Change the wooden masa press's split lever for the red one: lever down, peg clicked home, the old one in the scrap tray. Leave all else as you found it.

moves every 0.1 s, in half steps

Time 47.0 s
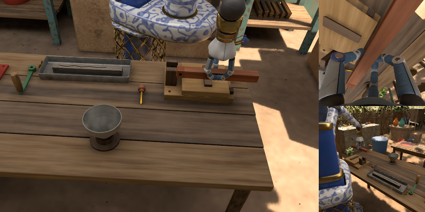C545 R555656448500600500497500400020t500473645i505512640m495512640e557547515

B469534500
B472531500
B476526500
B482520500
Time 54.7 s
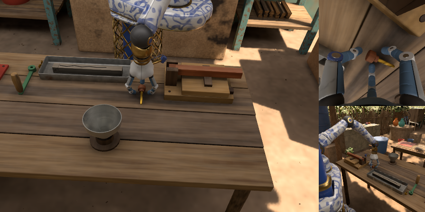C545 R491689462500599512501512401053t500466646i529517646m470517647e524574507

hold
R500502500t500505500i496497500m505497500
R500506500t500511500i491494500m510494500
Rt500511500i490494500m511494500
Rt500511500i490494500m511494500
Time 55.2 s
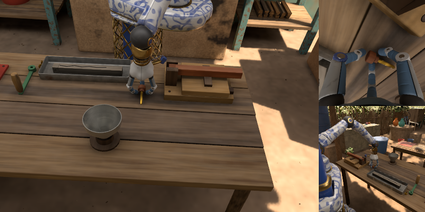C545 R491690462500599512501512401032t500476646i521512647m479512647e524574507

Rt500505499i494497498m507496498
Rt500518491i477487487m523487486
Rt500500501i500500501m501500500
Rt500513494i485491492m516490491
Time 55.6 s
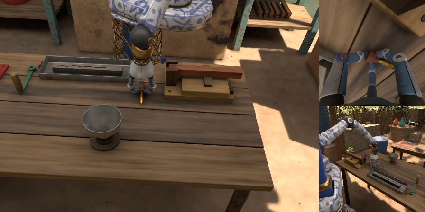C545 R491690462500599511501511401022t500480646i517510646m485509646e524574507

Rt500527484i469481476m531481476
Rt500537472i459476458m541475458
Rt500534476i462478464m537477464
R501498502t500531479i465479468m535478468
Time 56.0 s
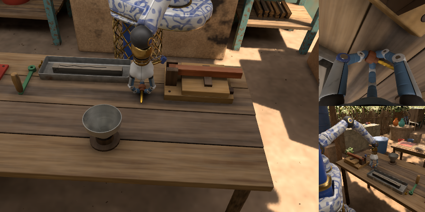C545 R491690462500599511501511401018t500483645i514509644m487509645e524574507

R500496500t500530480i466478470m534478469
R500490500
R500476500m533478469
R501462502
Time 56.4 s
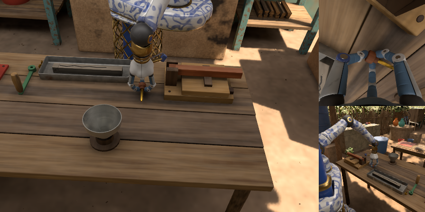C545 R491686462500599511501511401018t500482645i514509644m487509645e524573507

R503450514
R508446531498500501500
R515452558496500499500
R522464583494502500500
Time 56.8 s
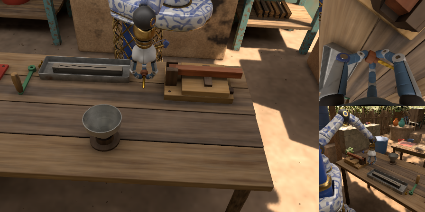C545 R493676471500600509501509400018t500482645i514509644m487509645e526562514

R524476604492502501500i467478471m533477470
R528484615490502501500
R532486614492502501500
R535488604492504501500
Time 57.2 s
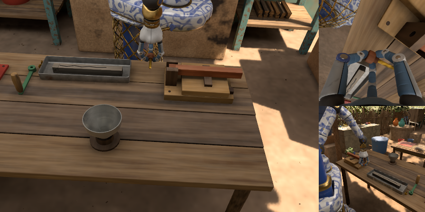C545 R499673494499600501499501400018t500482645i514509644m487509645e527546530

R542492581
R548494556498502501500
R557496525500500500500m532476470
R561498505
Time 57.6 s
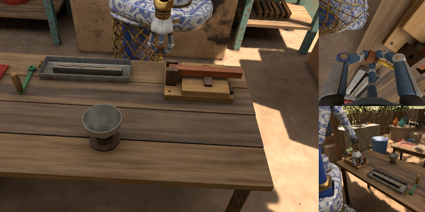C545 R509672504499600498498498400018t500482645i514509644m487508645e530539540

R559500495500500500500
R553500495
R539500495
R525500498
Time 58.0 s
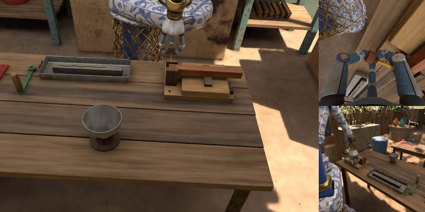C545 R519672503499600498498498400018t500482645i514509644m487508645e536539542

hold
hold
hold
Ri468477471m532476471
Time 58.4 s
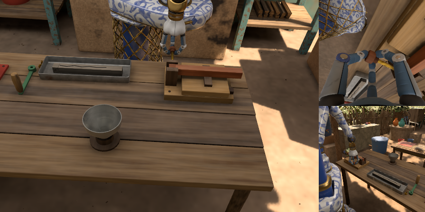C545 R520672503499600498498498400018t500482645i514509644m487508645e537539542

hold
hold
R501502496504500499500
R500506494506500500500
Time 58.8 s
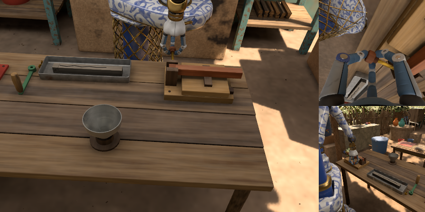C545 R520672502500600500498500400018t500482645i515508644m487508645e537540541

R499506490506500500500t500532479m531476471
R498504488504498501500
R499502485
R501500483500500500500
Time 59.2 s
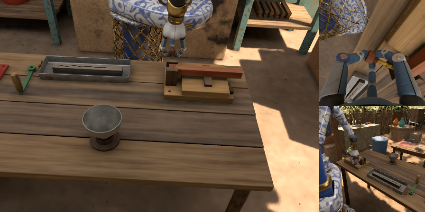C545 R520673500499600503499503400018t500482645i515508644m487508645e538542538

R499500485
R499500490
hold
hold
